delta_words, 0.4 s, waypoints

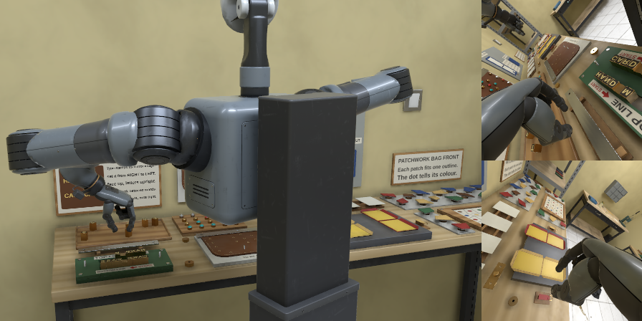R 220 355 1588, 0 100 1, 100 0 -3, 12, tips 16 26 123, 25 66 125, 6 44 75, -13 40 67. L -350 504 1437, 3 99 17, -97 7 -24, 12, tips 16 -26 123, 25 -67 125, 6 -44 75, -13 -40 66. Base. Camera 578, 0 21 98, 100 0 0

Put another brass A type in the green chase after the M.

R right 0 open 1t500500500i500501500m500500500r500500500 L left 8 away 47 tipnear 4 ccw 34 tipright 1 open 1t500500500i500500500m500500499r500500500 B500500500
